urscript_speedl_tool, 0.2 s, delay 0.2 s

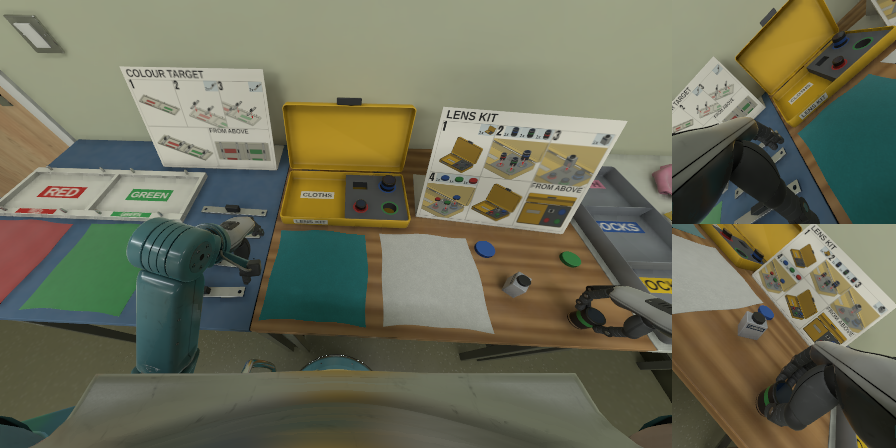R 554 511 114, 0 100 0, -9 0 100, 30, tips 15 24 124, 21 68 125, 4 70 125. L -184 445 231, 0 100 -4, 0 -4 -100, 96, tips 15 12 123, 21 -106 124, 4 -106 125. Base. Head 0 55. Camera 557, 0 82 57, 100 0 0

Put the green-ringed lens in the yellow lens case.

speedl(in_tool([0.000, 0.000, -0.037, 0.00, 0.00, 0.00]), a=5) # right
rq_move(215) # right
set_thumb([0.000, 0.000, 0.000]) # right
set_index([0.000, 0.000, 0.000]) # right
set_middle([0.000, 0.000, 0.000]) # right
speedl(in_tool([0.000, 0.000, 0.000, 0.00, 0.00, 0.00]), a=5) # left
rq_move(0) # left
set_thumb([0.000, 0.000, 0.000]) # left
set_index([0.000, 0.000, 0.000]) # left
set_middle([0.000, 0.000, 0.000]) # left
set_base([0.000, 0.000, 0.00])
set_head([0.00, 0.00])
